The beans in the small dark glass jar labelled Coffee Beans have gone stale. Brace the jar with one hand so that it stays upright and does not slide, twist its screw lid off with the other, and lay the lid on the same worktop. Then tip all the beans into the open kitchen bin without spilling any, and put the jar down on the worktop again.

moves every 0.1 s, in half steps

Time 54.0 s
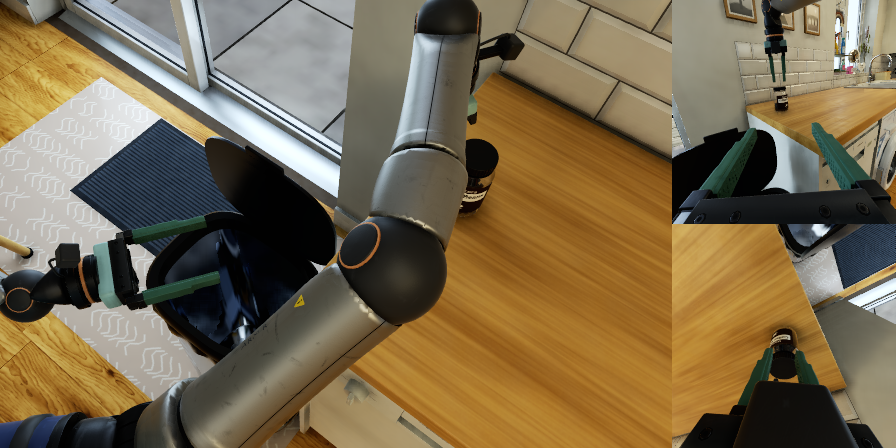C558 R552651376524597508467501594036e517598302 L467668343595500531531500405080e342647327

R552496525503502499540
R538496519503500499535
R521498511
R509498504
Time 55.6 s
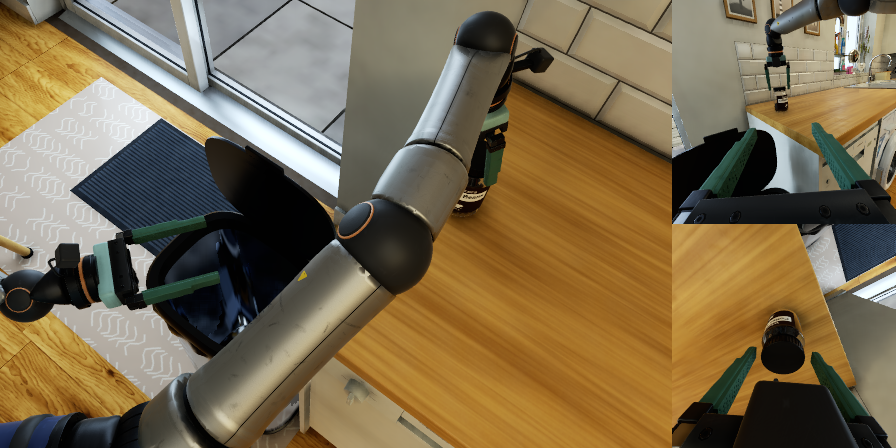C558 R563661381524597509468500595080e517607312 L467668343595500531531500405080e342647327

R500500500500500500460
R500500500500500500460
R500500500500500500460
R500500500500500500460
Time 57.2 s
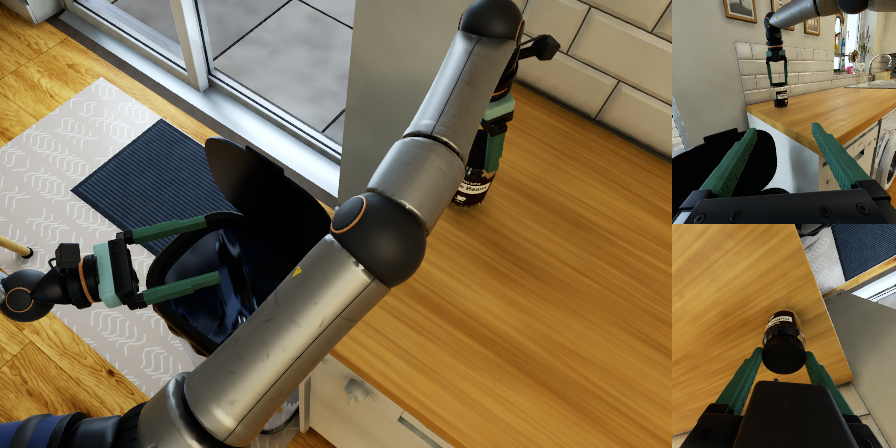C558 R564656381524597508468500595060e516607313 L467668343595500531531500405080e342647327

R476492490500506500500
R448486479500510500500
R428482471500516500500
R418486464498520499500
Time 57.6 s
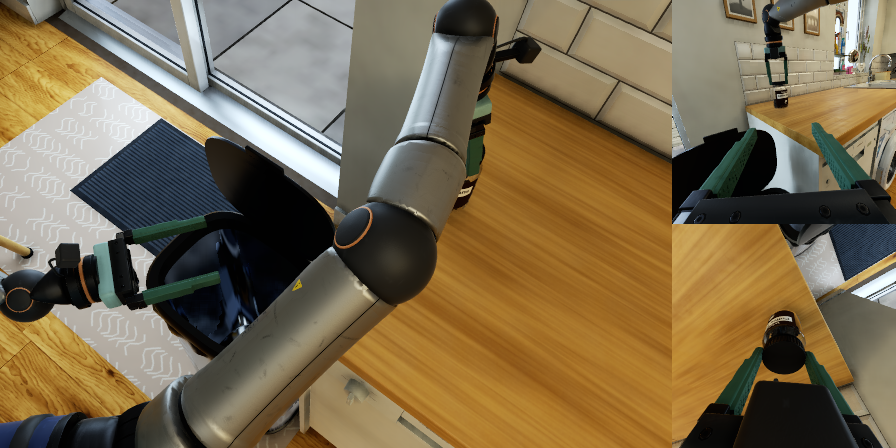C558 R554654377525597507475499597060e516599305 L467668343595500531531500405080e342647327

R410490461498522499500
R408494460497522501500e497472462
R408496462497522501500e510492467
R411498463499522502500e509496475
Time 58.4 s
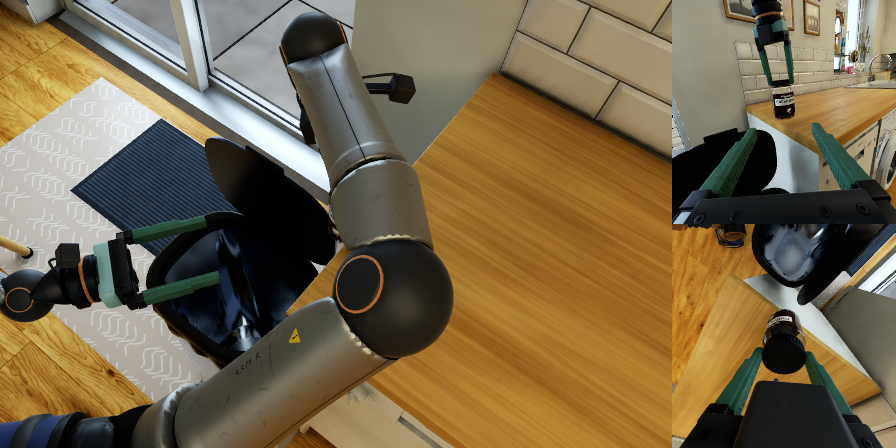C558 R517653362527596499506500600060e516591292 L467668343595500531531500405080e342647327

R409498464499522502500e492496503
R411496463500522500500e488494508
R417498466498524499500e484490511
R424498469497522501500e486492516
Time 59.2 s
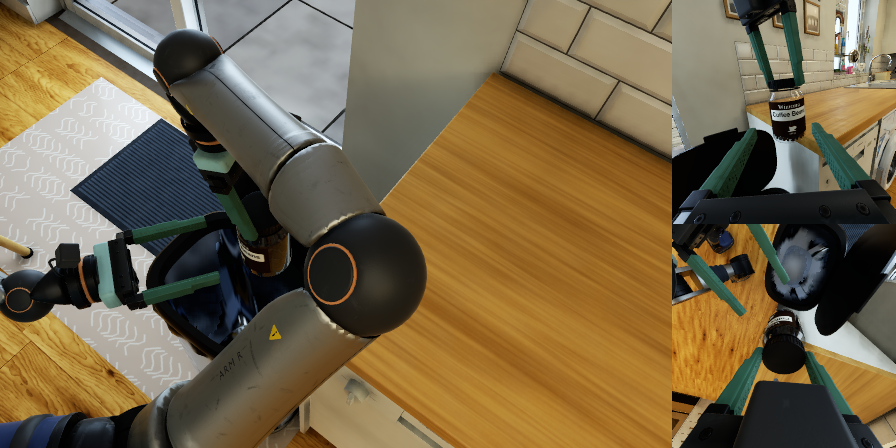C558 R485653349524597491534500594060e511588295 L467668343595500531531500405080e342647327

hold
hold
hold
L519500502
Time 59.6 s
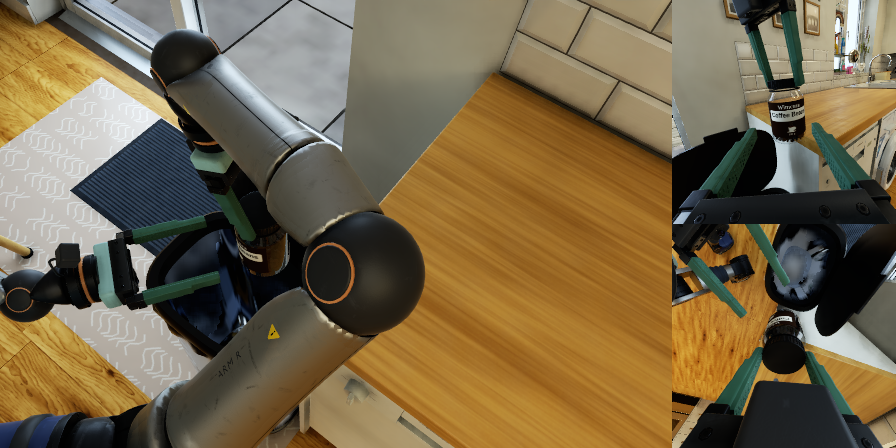C558 R485653349524597491534500594060e510588295 L468668343595500531531500405080e342647327

L540498504
L554498506
L559498510
L559498515
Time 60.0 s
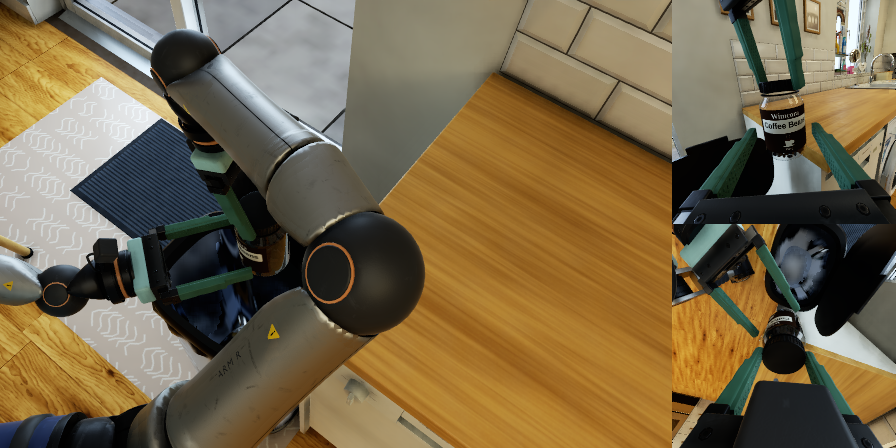C558 R485653349524597491534500594060e510588295 L480668345595500531531500405080e352648327

L555498515
L545500513
L535500511
L519500506
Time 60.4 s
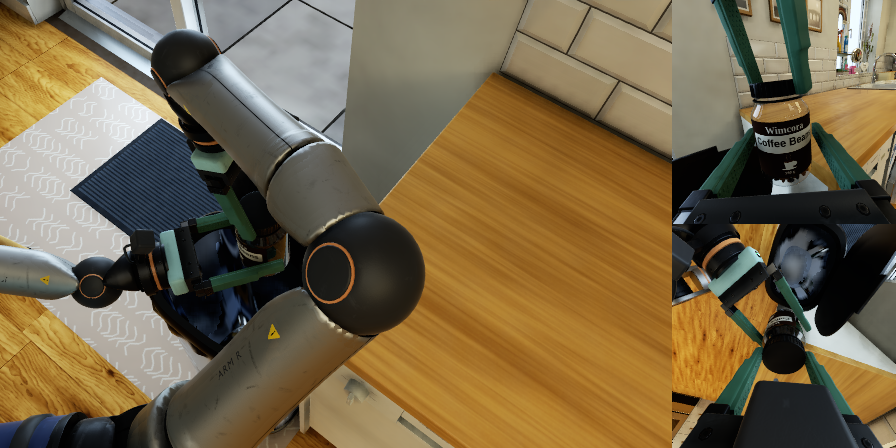C558 R485653349524597491534500594060e510588295 L489668348595500531531500405080e362650326

hold
hold
L498500499500500500460
L500500500500500500460
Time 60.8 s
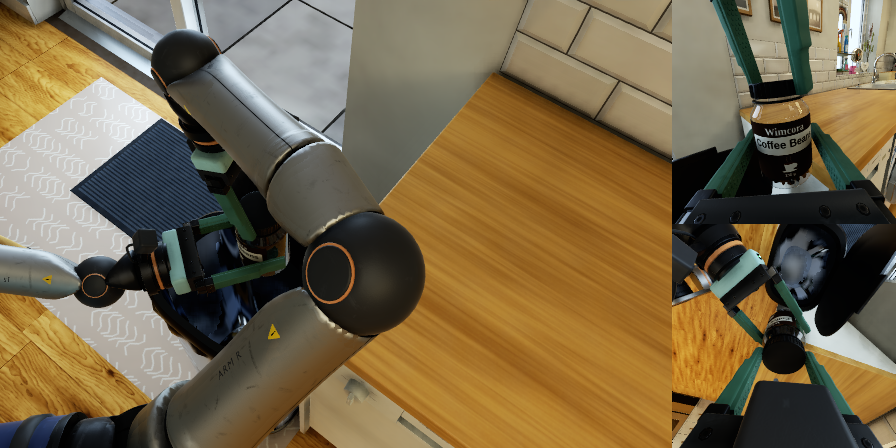C558 R485653349524597491534500594060e510588295 L489668348595500531531500405071e363650326

L500500500500500500460
L501500498500500500490
R500498500500496500500 L501500498500500500490
R500498500500476500500 L501500498500500500490
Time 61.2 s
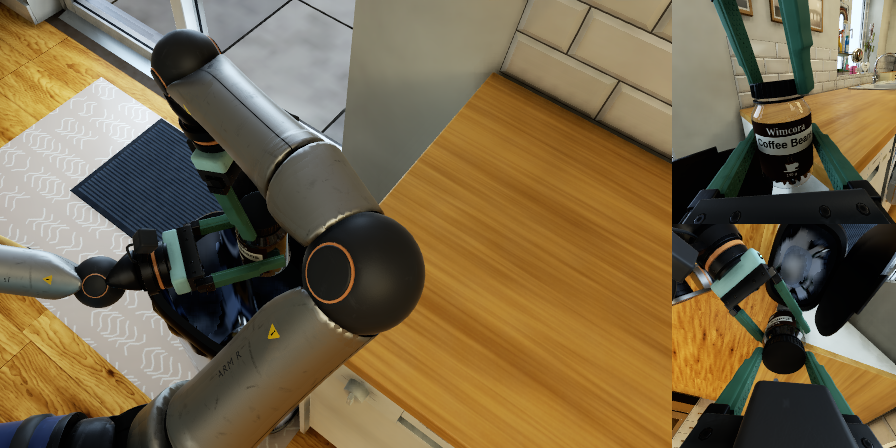C558 R485653349525597491532500595060e510588295 L489668348595500532532500405071e363650326

R500498500502450501500
R500498500502422501500
R500498500500400500500
R499498502500394500500e547542481
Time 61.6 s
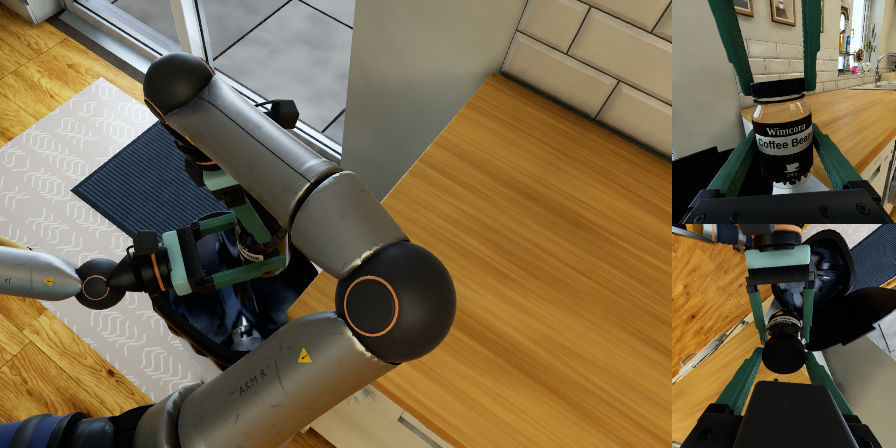C558 R485653349524597507472500596060e517592292 L489668348595500532532500405070e363650326

R499498502500396500500
R501498503502398501500
R499498502502398501500
R498498504503400499500
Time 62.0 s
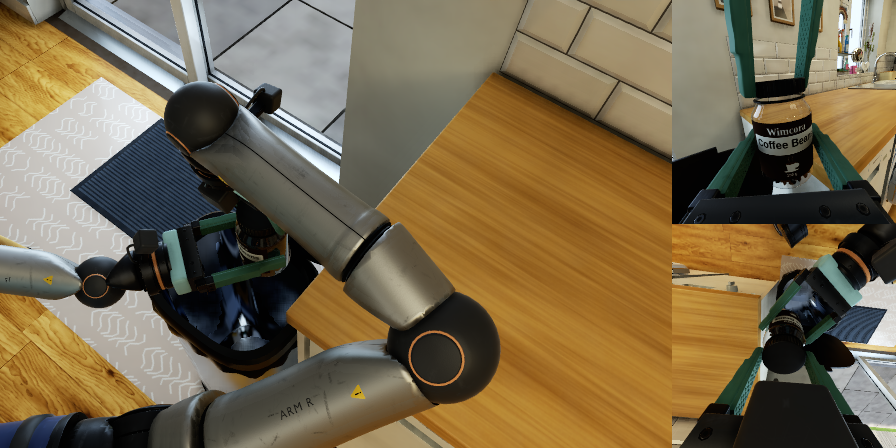C558 R485653349512597522413500549060e527604287 L489668348595500532532500405070e363650326

R497498503503398499500e541572492
R497498501502398501500
R499500502502398501500
R497498501502398501500
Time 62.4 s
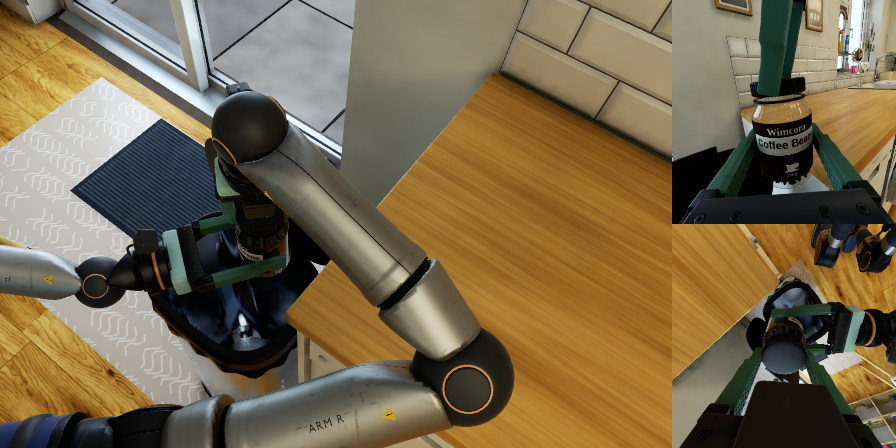C558 R485653349496597525401500484060e535618286 L489668348595500532532500405070e363650326

R497496501502398501500
R497498501502396501500
R497498501502398501500
R497496501502398501500
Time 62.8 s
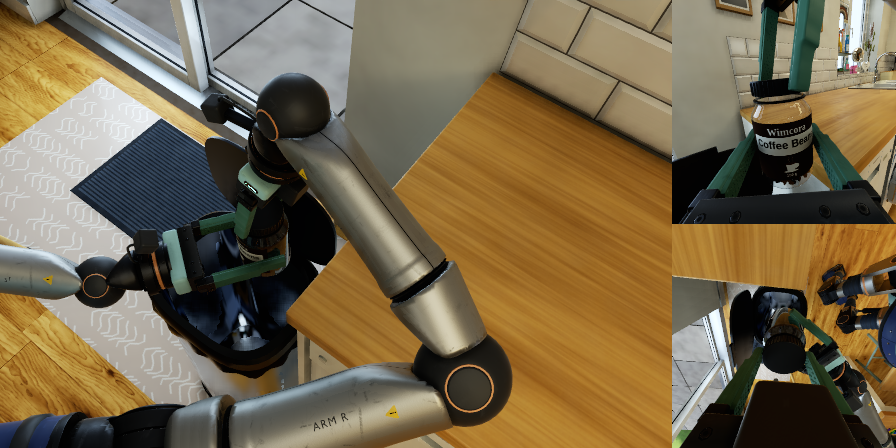C558 R485653349479597512448499414060e536622287 L489668348595500532532500405070e363650326

R497496501503398503500
R499496502503398503500e488482523
R499496502504398502500
R499496502504398502500
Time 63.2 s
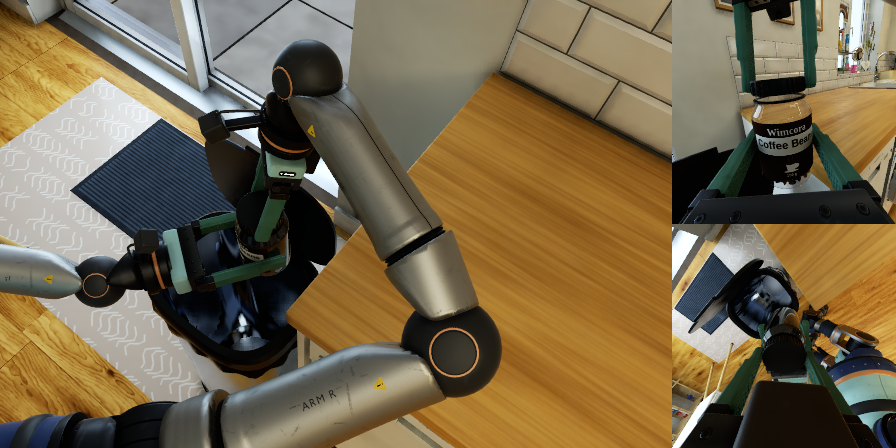C558 R485653348475597493523498403060e533617292 L489668348595500532532501405070e363649326

R499496502504398502500
R499496502504398502500
R499496502503398503500
R499496502503400503500
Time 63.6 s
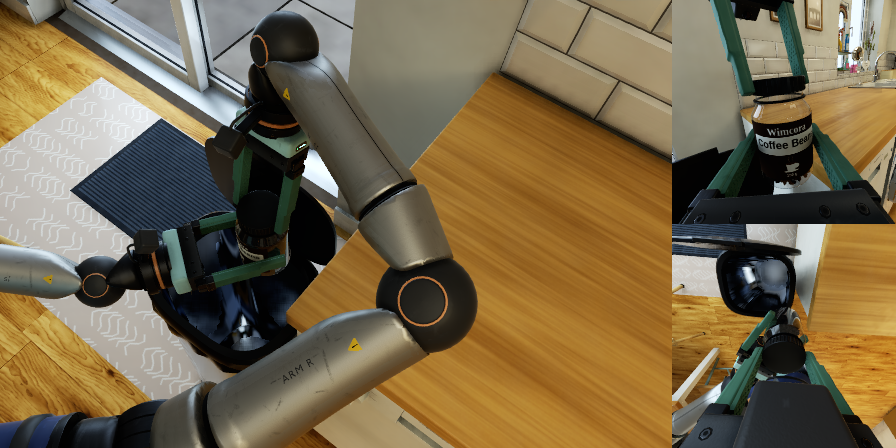C558 R485652348487596476584498446060e527610300 L489668348595500532532501405070e363649326

R499496502503402503500e467456516 L499500497
R498496504503416503500e470454504
R499496502504438502500
R500496500502466501500
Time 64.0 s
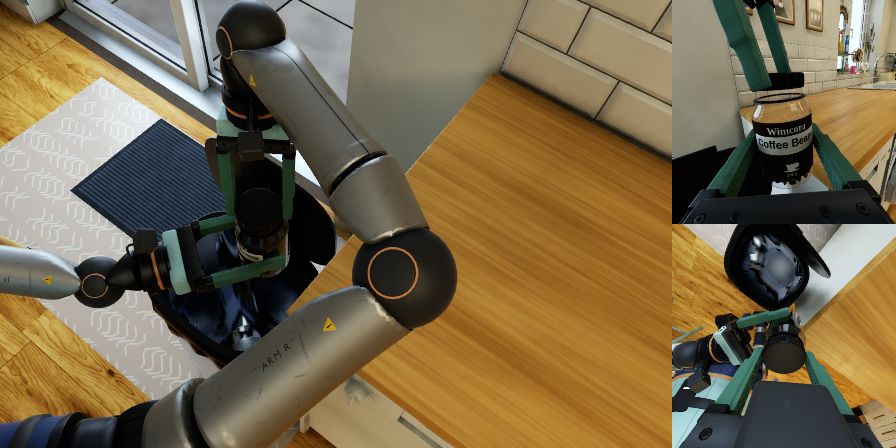C558 R485652348500597474600500499060e521603302 L489668348595500531531499405070e363650326

R500492500500488500500
R500492500
hold
hold
hold
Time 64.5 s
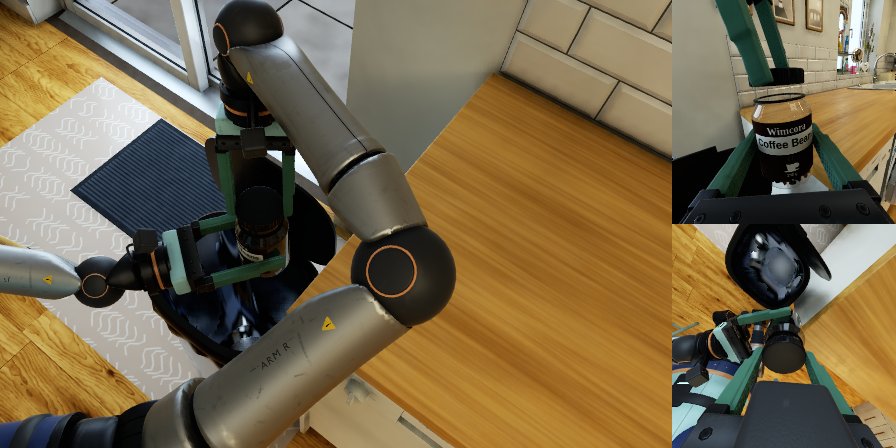C558 R485651348500597474600500501060e520603303 L489668348595500531531500405070e363650326

R508478501
R524458504500502500500
R553464508500508500500e498486484
R581484514500514500500e503488477 L498502504
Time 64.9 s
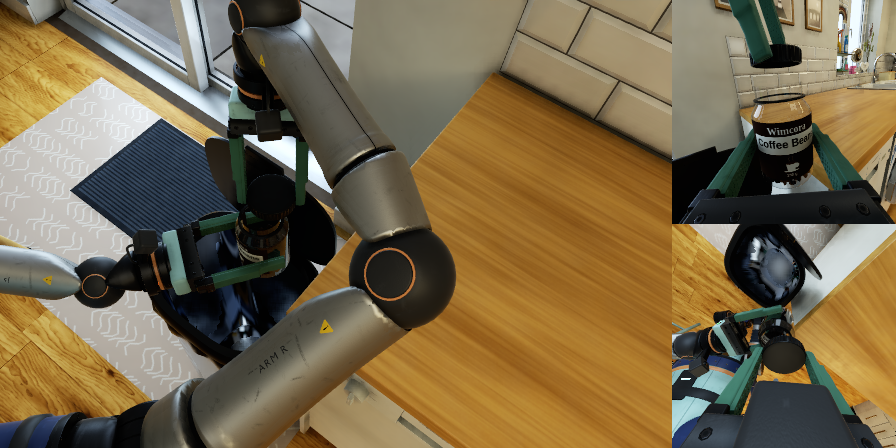C558 R491645350499597474600500498060e520601301 L489668348595500531531500405070e363650326

R596504516500522500500e511500481 L495518515500496500500
R598524515499528497500e518518488 L491536531497490501500
R596544516499532497500e522530494 L487558545495486502500
R589558515500530500500 L485570550493482501500
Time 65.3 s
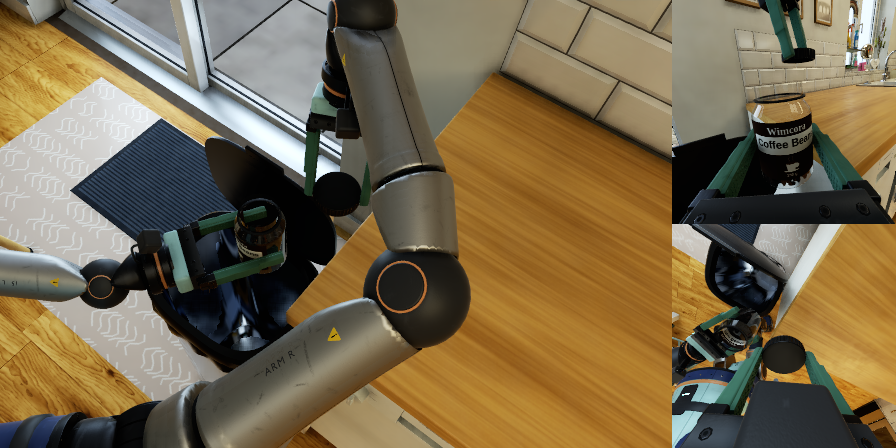C558 R512649353494597475598500478060e524604298 L487676354593502537537499407070e363655325

R583566514500530500500 L482578547493480501500
R579572515501532498500 L483584538494480504500e511542485
R572574514501532498500 L484588528494480504500e518542484
R567574512501530498500 L485588513493478501500e520548478
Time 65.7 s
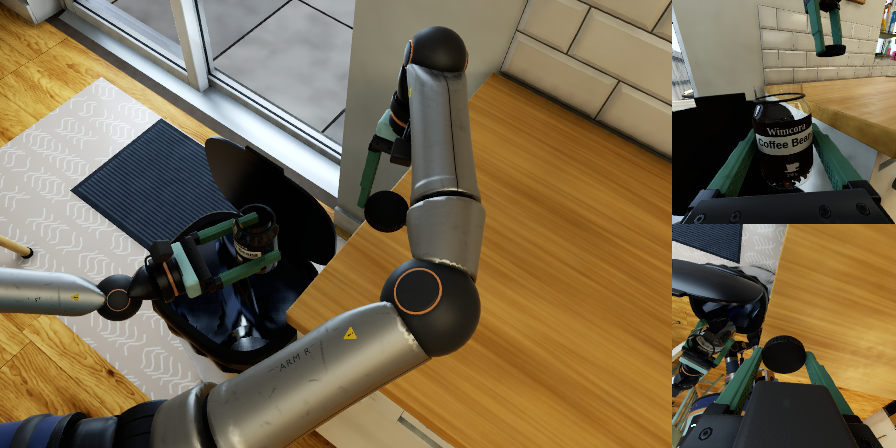C558 R530664356488596477590500456060e528612299 L484694362586506550551495414070e366666322

R553568508501524498500 L487586499493478501500
R536560507501518498500 L490580489495480502500e517558466
R523558503500512500500 L491574481495482502500e513564460
R514554502 L494564480496484500500
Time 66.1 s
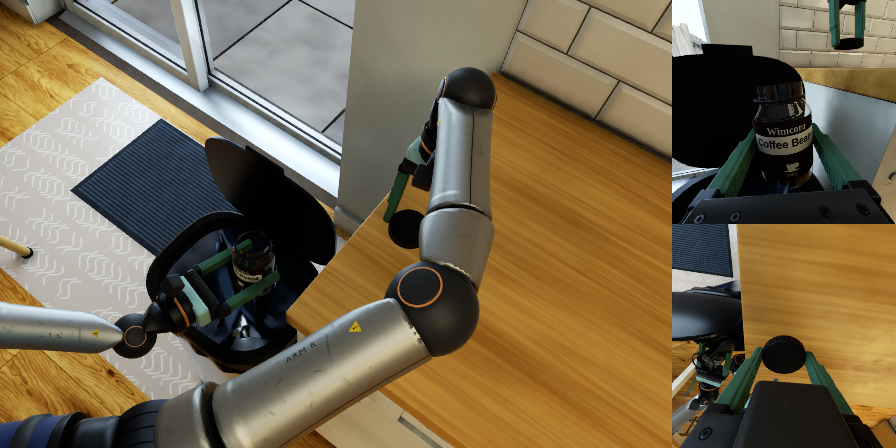C558 R539679357485596478582500443060e529618301 L481712361577509563563492423070e369679315

R508550501 L495550481496488500500
R502544501 L496534483496492500500
R497526501 L497518492
hold
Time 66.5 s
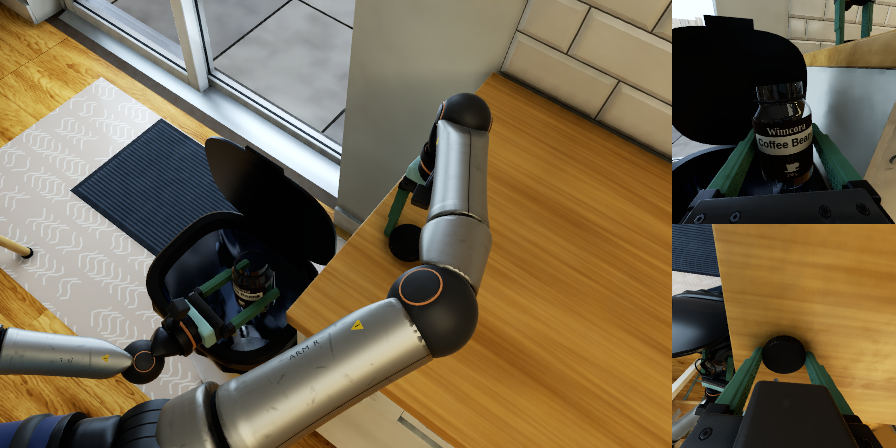C558 R540688358485596478582500443060e530621302 L481721357573511568568490428070e372685310

hold
hold
R500500500
hold
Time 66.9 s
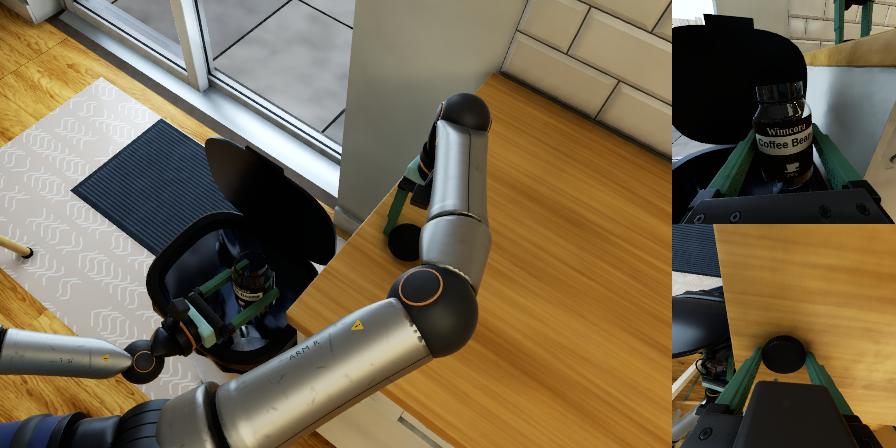C558 R540688358485597478582500443060e530621302 L481721357573511567568490428070e372685310

R500502500500502500520
hold
R501500498
hold
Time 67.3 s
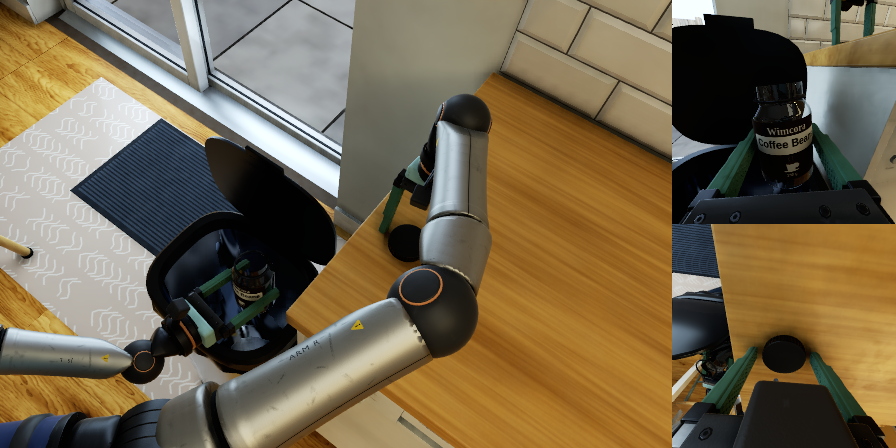C558 R540688358485597479582500442077e530621302 L480721357573511567568490428070e372685310

R498494499 L501500498495498496500
R498472499 L501500498474494480500
R496446500 L500500500449492462500
R482424496503500499500 L498500499434490451500e490510498
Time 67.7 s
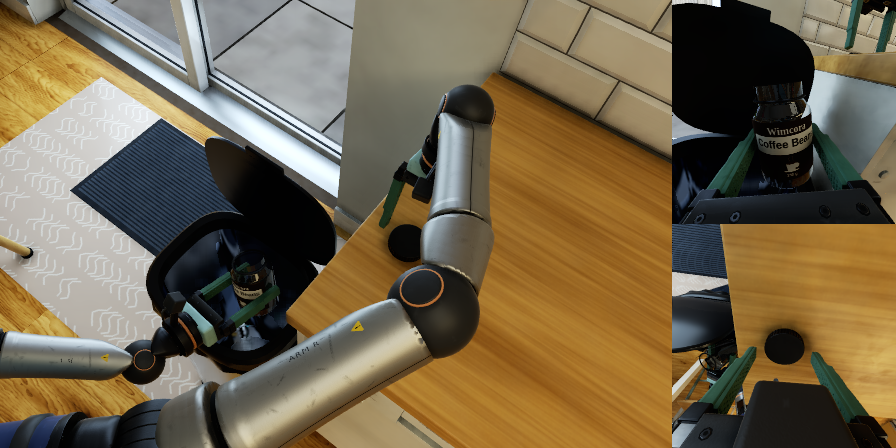C558 R539682358485597479582500442080e530619301 L481721357572514568567465435070e371687308

R464416493503500497500 L500500500428486445500e495500502
R442422488505504493500 L500498500428484445500e497500501
R423434486506508492500 L501498498431484448500e496502498
R415444485508510491500 L499500497440484452500e497502501
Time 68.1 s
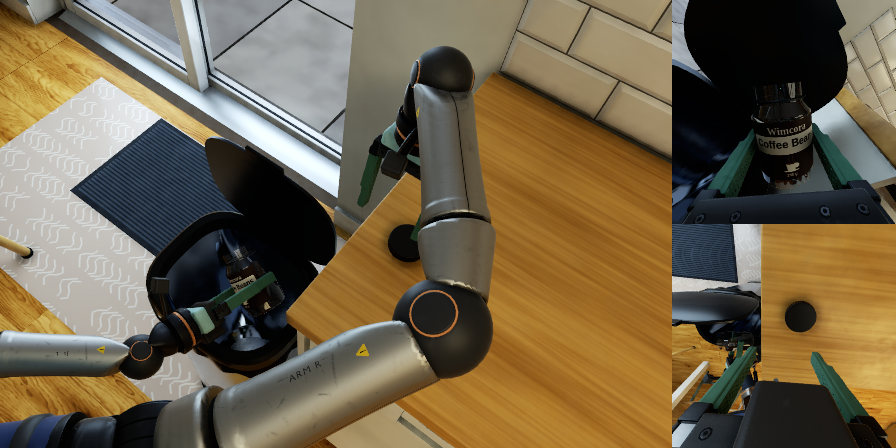C558 R527665356489598484580499440080e530613294 L481721357572520567547415475070e370687308

R412450486508514492500 L500500500446484453500e501498503
R411452485508516492500 L500498500455486458500e500500500
R409450484508514492500 L500498500460488463500e498500499
R409450484508514492500 L500500500463490464500e499498502
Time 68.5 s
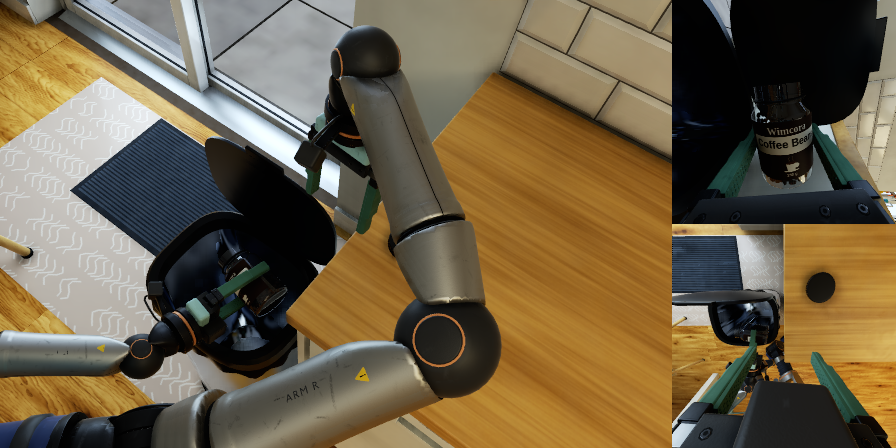C558 R510655353494599491574498433080e529608289 L481721357571521567521403508070e370687309

R412452486508516492500 L500500500468490469500
R421458487507516494500 L501498503470492474500e500500500
R429462488506514496500 L499498506472492475500e500494504
R444472493505512498500 L498498510475492476500e500494504
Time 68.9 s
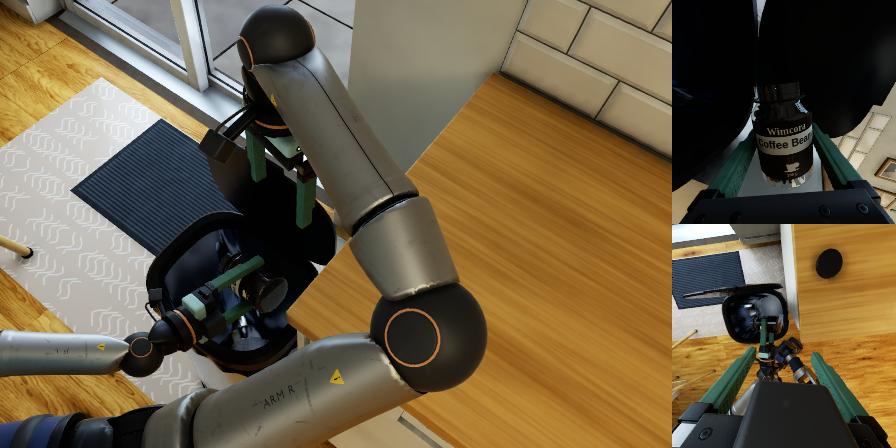C558 R490644350499600498565499424080e523597288 L481721358572521567494407535070e370687309

R461480494505508498500 L495500511475492476500e498502499
R480488496 L494498513474492475500e496500500
L494498513474492475500e495498502
L494498515475494476500e496502500
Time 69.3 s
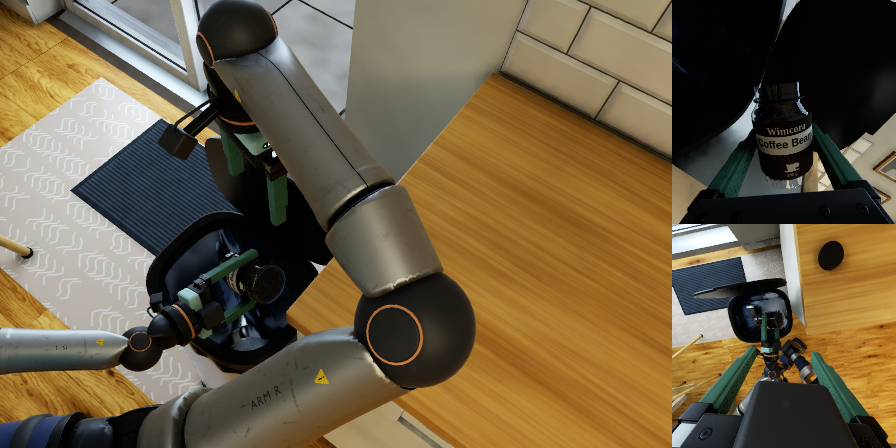C558 R485641349500600500562500422080e520594288 L480721360572521567478416550070e369687309

L493498516475494476500e493502501
L491498516474492475500e494500504
L488498517474492475500e493502501
L488498517475492476500e491500500
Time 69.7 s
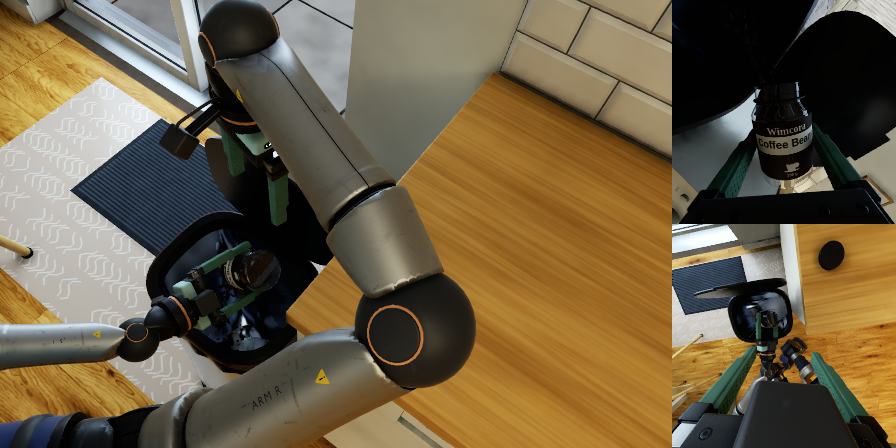C558 R485641349500600500562500422080e520594288 L478721364572521567458436565070e368688309

L488500517475492478500e493500501
L488500519475494478500e491502500
L486500518477494479500e490502502
L487498514480494480500e491504500
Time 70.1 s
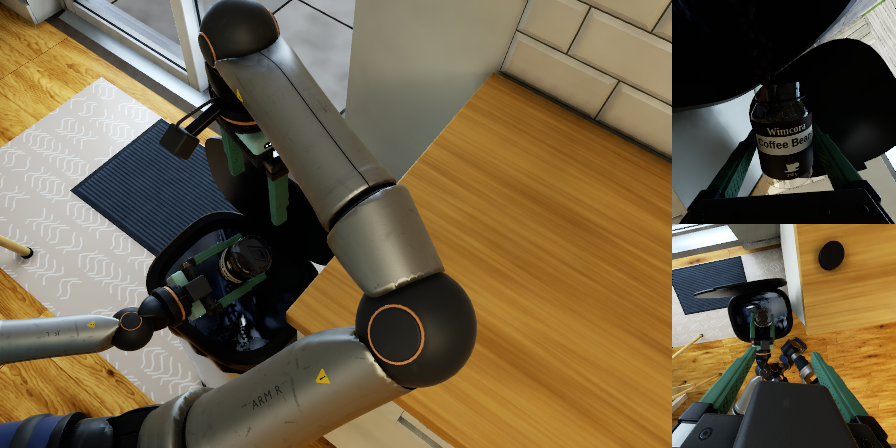C558 R485641349500600500562500422080e520594288 L475721368572521566446457572070e366688309

L490498513482494481500e493506497
L490500513483494484500e495504498
L492498509488496488500e495500502
L496498505493498495500e497498503
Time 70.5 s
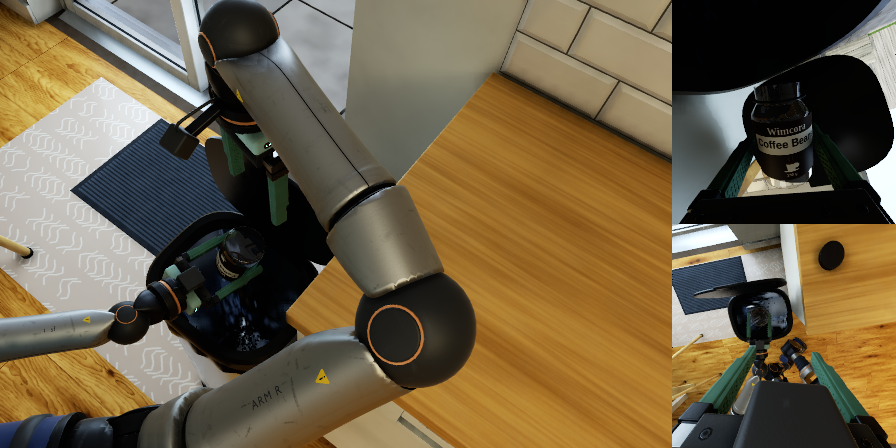C558 R485641349500600500562500422080e520594288 L473721371572521567438474574070e365689309

hold
hold
hold
hold
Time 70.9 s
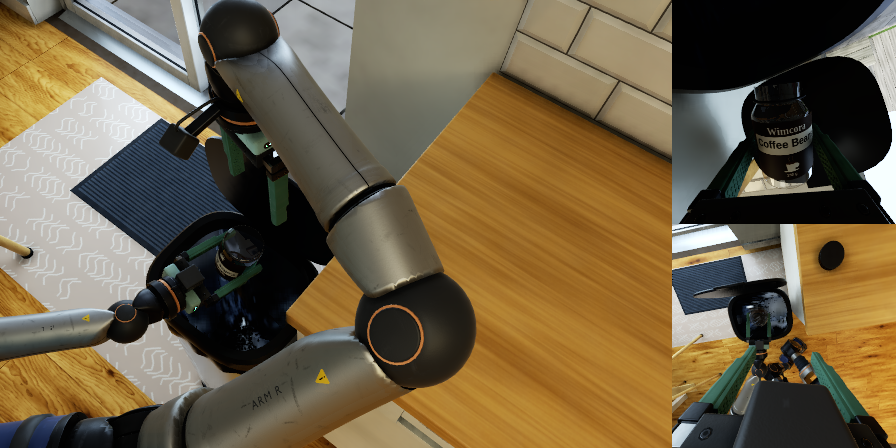C558 R485641349500600500562500422080e520594288 L472721371571521567438474574070e365688309

hold
hold
hold
hold
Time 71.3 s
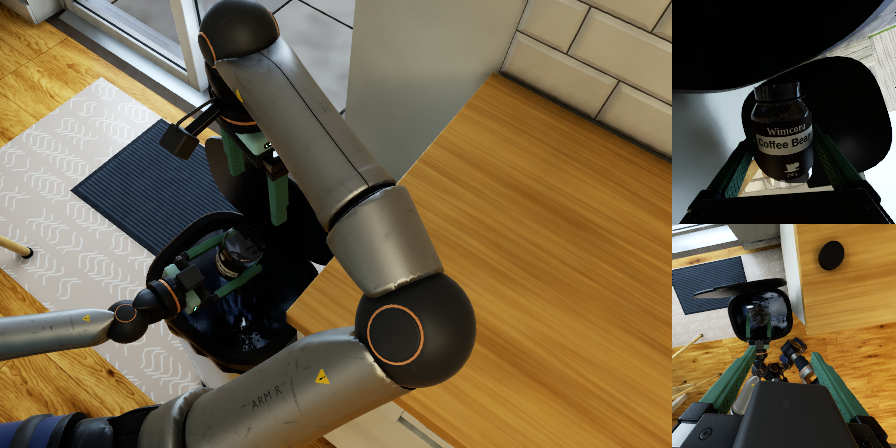C558 R485641349500600500562500422080e520594288 L472721371571521567438474574070e365688309

hold
L505480498517506512500
L512458499537512525500
L518438495558516538500
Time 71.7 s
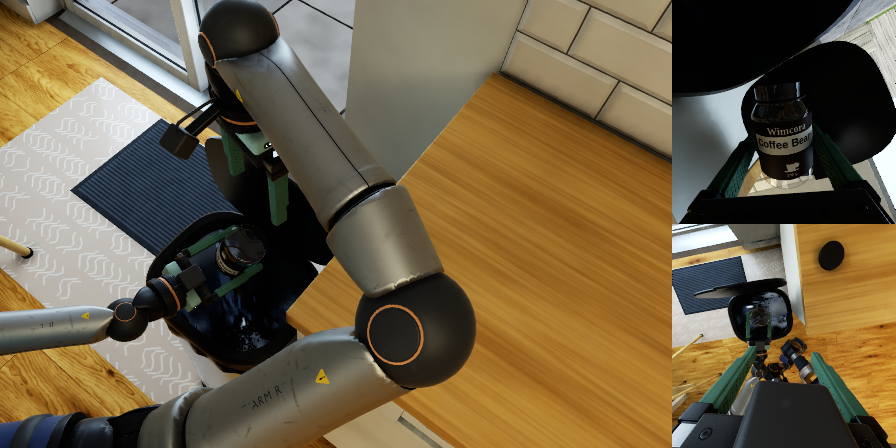C558 R485641349500600500562500422080e520594288 L474717371573519566445459572070e364685312

L522428490570520546500e505430544
L524424484576520551500
L522426484578518551500
L522428479577518549500
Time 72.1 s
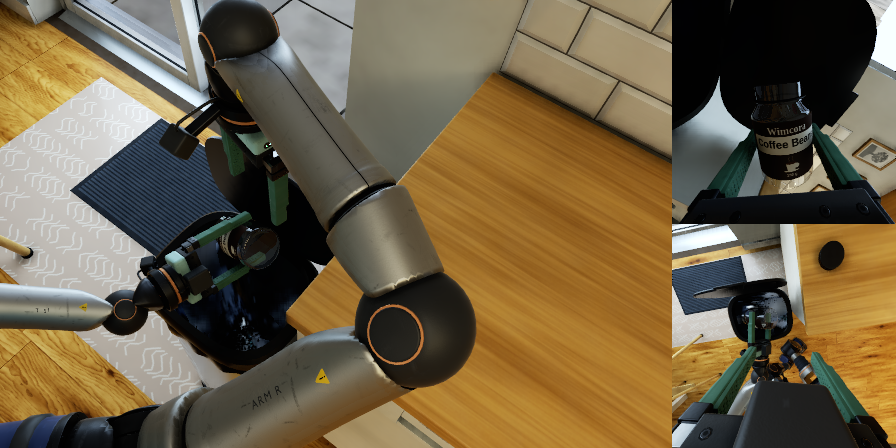C558 R485641349500600500562500422080e520594288 L479701368577510563479411540070e366669320

L520432478577516549500e511436520
L520436474577516549500e505452513
L519438471579514550500e500464509
L516440472580512548500e503462508
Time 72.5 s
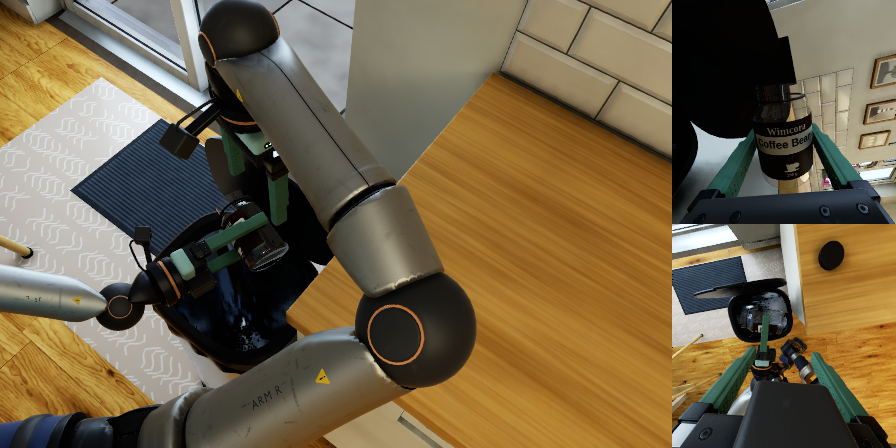C558 R485641349500600500562500422080e520594288 L483687362581505558517403484070e368658324

L517442470582512547500e506458507
L516446468582512547500e502462505
L515448465582512547500e505462504
L513452464582510547500e498466504
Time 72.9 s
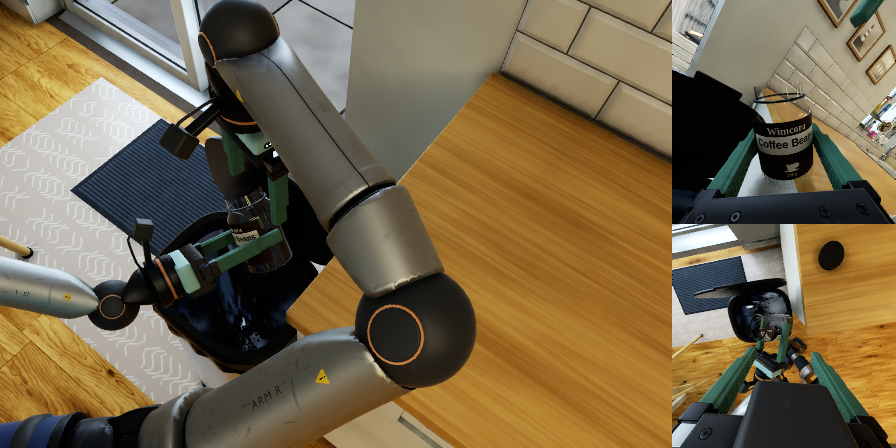C558 R485641349500600500562500422080e520594288 L486675355585501552543442431070e369648325

L513456466579508543500e499466502
L510466472565508535500e502466501
L507476479548506525500e504474500
L503488488527502514500e500492500
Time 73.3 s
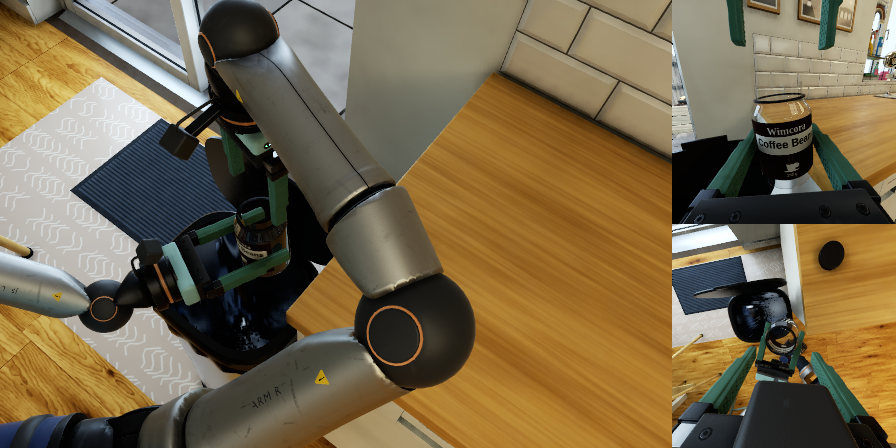C558 R485641349500600500562500422080e520594288 L489668349588500548547495412070e369642325

L502494496509500504500e497502501
L500498500502500501500e493508501
Le497502501
hold
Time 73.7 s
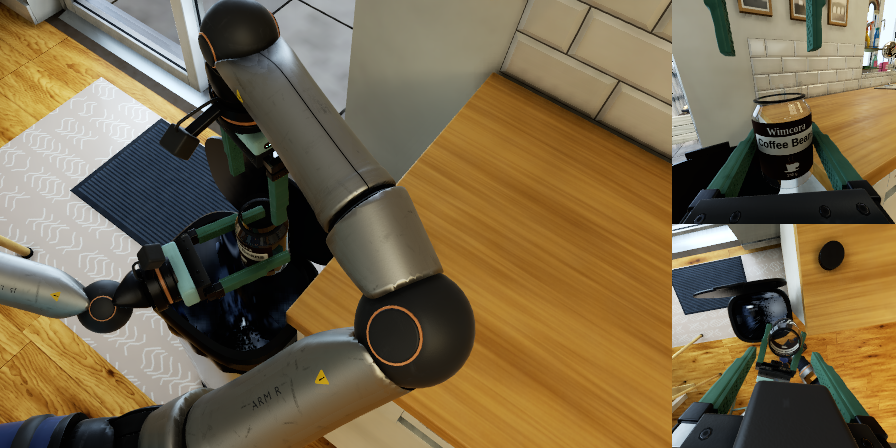C558 R485641349500600500562500422080e520595288 L489667349588500548548500412070e369642325

hold
R500522500500500500492
R501544498
R502552496
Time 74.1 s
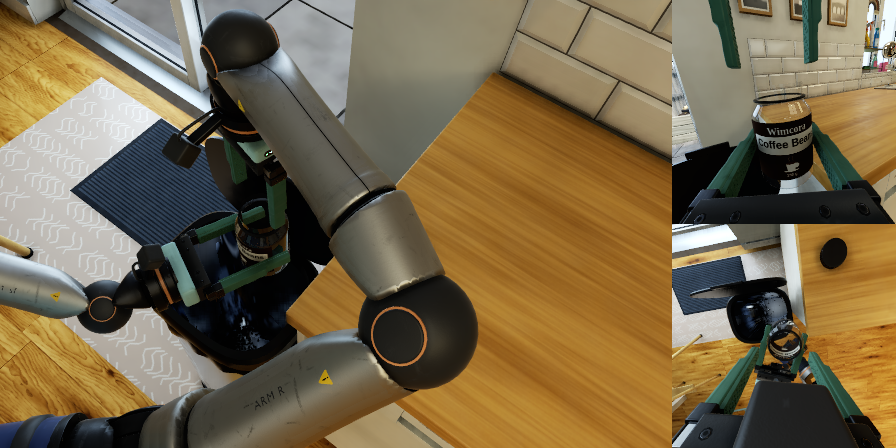C558 R485646349500600500562500422072e522596288 L489667349588500547547500412070e369642325

R500546496
R499528497
hold
hold
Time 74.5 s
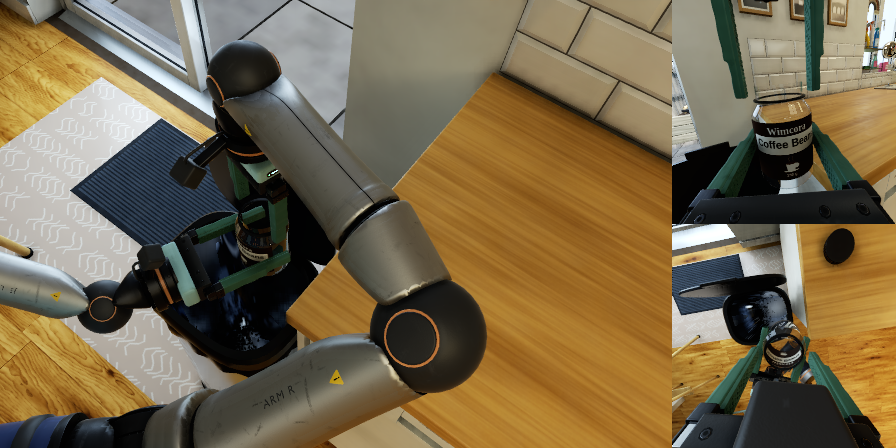C558 R485653348500600500562500422072e524599288 L489667349588500547547500412070e369642325

hold
R500498500500500500460
R500500500500500500460
R500500500500500500460
R500500500500500500460
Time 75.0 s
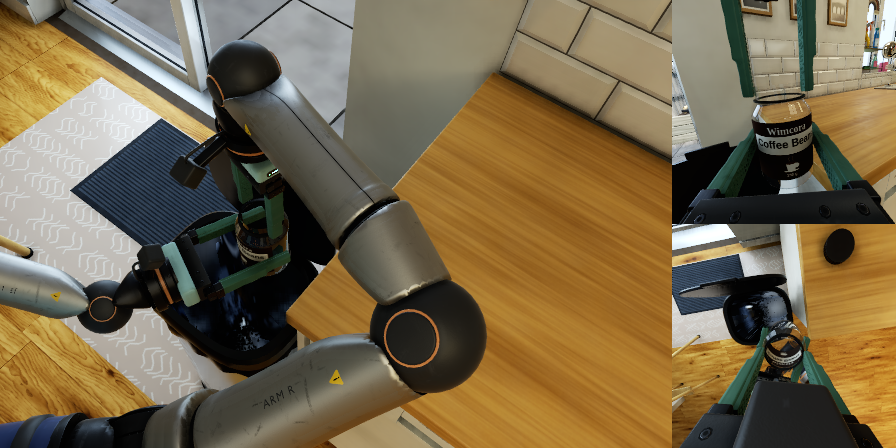C558 R485652348500600500562500422055e524599288 L489667349588500547547500412070e369642325

R500500500500500500490
R501500498500500500490
R501500498500500500490
hold
hold
